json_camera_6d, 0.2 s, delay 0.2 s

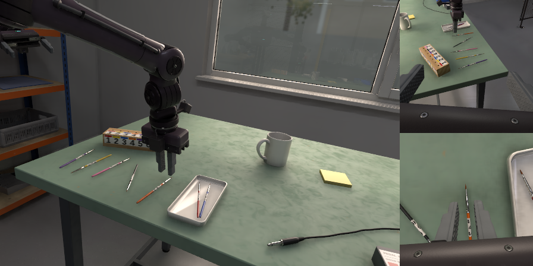R -88 93 714, -2 88 48, 88 24 -40, 20. L -570 -278 921, 70 58 -43, -67 32 -67, 110. Camera 380, 9 -94 -34
{"right": {"position": [-0.088, 0.093, 0.714], "rotation": [0.468, -0.417, 0.779, 0.883, 0.240, -0.403], "gripper": 0.020}, "left": {"position": [-0.570, -0.278, 0.921], "rotation": [0.251, -0.753, -0.608, -0.673, 0.316, -0.669], "gripper": 0.110}}

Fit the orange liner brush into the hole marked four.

{"right": {"position": [-0.088, 0.118, 0.725], "rotation": [0.468, -0.417, 0.779, 0.883, 0.238, -0.404], "gripper": 0.020}, "left": {"position": [-0.570, -0.278, 0.921], "rotation": [0.251, -0.753, -0.608, -0.673, 0.316, -0.669], "gripper": 0.110}}
